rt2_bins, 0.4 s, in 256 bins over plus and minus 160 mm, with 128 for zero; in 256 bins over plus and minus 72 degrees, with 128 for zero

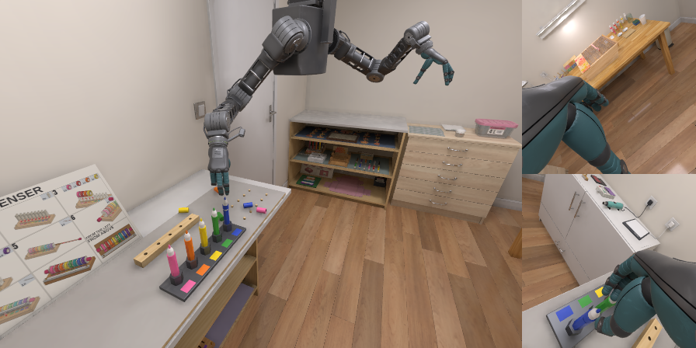R 82 -698 190, 0 0 -100, 64 -77 0, 33, tips 15 23 125, 24 71 125, 7 71 126, -10 40 66. L 543 168 477, 0 0 -100, -100 0 0, 96, tips 15 12 123, 21 -106 124, 4 -106 125, -13 -107 122. Base. Camera 587 -1180 570, -53 73 -43, 81 59 -1

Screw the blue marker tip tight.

0 129 127 124 128 128 202 168 128 128 128 128 128 128 128 128 128 128 128 128 128 128 128 128 128 128 0 128 128 128 128 128 128 128 128 128 128 128 128 128 128 128
